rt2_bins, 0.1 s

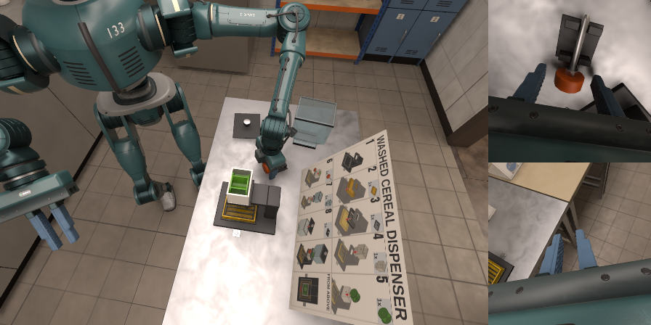R 530 -139 258, 74 7 -67, 9 -100 0, 20. L 412 361 22, 0 0 -100, 100 4 0, 66. Base. Camera 746 146 708, -48 19 -86, 36 93 0

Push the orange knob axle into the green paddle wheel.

0 128 128 128 128 128 128 209 128 128 128 128 128 128 194 128 128 128
